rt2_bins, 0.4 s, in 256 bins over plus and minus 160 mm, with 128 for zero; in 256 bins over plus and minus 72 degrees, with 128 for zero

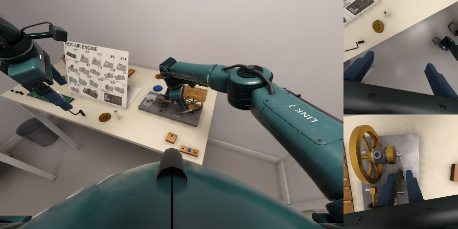R 559 -54 88, -7 -31 -95, -98 19 1, 20. L 393 309 314, 17 -1 -99, -86 -49 -15, 95. Base. Head 0 50. Camera 106 0 560, 64 0 -77, 0 -100 0

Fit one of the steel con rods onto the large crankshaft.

0 124 122 107 129 132 125 208 128 128 128 128 128 128 34 128 128 128 128 128
